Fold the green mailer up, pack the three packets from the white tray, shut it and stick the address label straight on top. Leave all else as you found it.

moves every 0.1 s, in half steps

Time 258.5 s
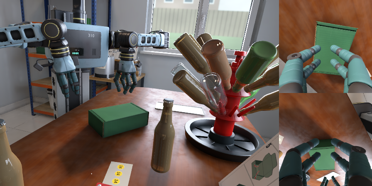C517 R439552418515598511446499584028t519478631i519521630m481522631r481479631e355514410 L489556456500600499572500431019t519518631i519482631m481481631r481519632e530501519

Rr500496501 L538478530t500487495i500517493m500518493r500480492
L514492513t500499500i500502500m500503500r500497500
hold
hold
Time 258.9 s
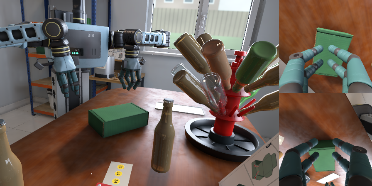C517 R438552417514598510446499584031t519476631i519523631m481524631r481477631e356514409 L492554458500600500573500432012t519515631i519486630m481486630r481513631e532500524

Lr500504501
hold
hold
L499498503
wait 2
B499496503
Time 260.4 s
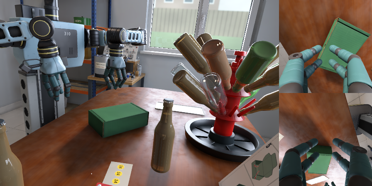C517 R432552406511598514427499569031t519476631i519523631m481524631r481477631e354514381 L474554460500600500588500452015t519516631i519484631m481484631r481516631e499499533

B495462536
B496476522
B498491509
hold
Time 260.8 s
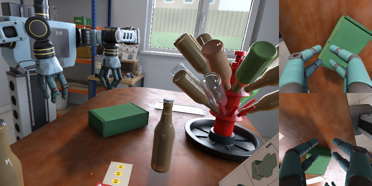C517 R431552403510598514424499565031t519476631i519523631m481524631r481477631e356514372 L470554459500600500590500457015t519516631i519484631m481484631r481516631e489500534

hold
hold
hold
hold
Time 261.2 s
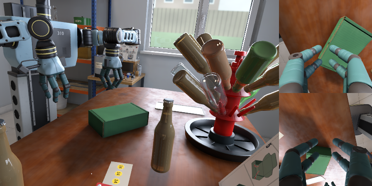C517 R432552404510598514424499565031t519476631i519523631m481524631r481477631e355514372 L471554459500600500590500457015t519516631i519484631m481484631r481516631e489499534

L498498501
hold
hold
hold
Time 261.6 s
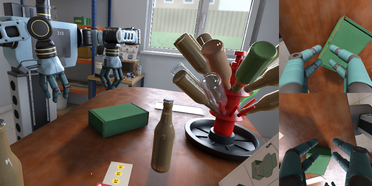C517 R432552404510598514424499565031t519476631i519523631m481524631r481477631e355514372 L471554459500600500590500457015t519516631i519484631m481484631r481516631e489499534

R493500495499500498500 L504500500500502500500
R471506461494498492500 L537502490500510500500
R444512423486494482500 L575504479499522498500
R423516391481492476500 L602506472499530498500
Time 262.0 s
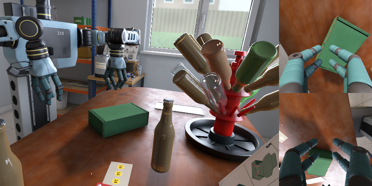C517 R427553397516598510423506563031t519476631i519523631m481524631r481477631e348513372 L478555457500600500587500451015t519516631i519484631m481484631r481516631e489500533

R412518379478490475500 L616506467498534496500
R410516375477490474500 L620506467498534496500
R410518375477490474500 L623508468498534496500
R410518375477492474500 L623508468496534497500
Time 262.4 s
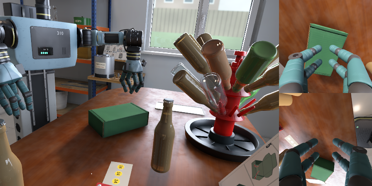C517 R413556376530595500422525557031t519476631i519523631m481524631r481477631e323507378 L497556451500600500576500435015t519516631i519484631m481484631r481516631e489501529

R408518374477492474500 L617508469495532496500
R408518374477492474500e406460571 L586504478497524495500
R409518374477492474500e426466566
R409518374476492472500e444478556
